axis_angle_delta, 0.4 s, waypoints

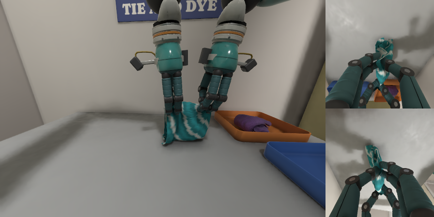R 485 -73 128, 7 18 -98, -98 -16 -10, 0, tips 0 -7 145, 12 6 146, -12 5 147. L 470 12 125, 11 -9 -99, 98 16 9, 0, tips 0 10 146, 12 -5 148, -12 -5 148. Base. Head 6 17. Camera 195 9 208, 95 10 -29, 10 -99 0

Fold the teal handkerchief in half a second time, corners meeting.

right position: 1.2 0.2 -0.2; rotation: -0.91 0.22 0.36 0.1; thumb: 0.0 1.4 -0.8; index: 0.0 -1.1 -0.5; middle: 0.0 -1.3 -0.6
left position: 1.2 0.3 -0.3; rotation: 0.22 0.97 0.05 0.1; thumb: 0.0 -2.0 -1.0; index: 0.0 1.4 -0.6; middle: 0.0 1.6 -0.8
base: 0.0 0.0 0.0
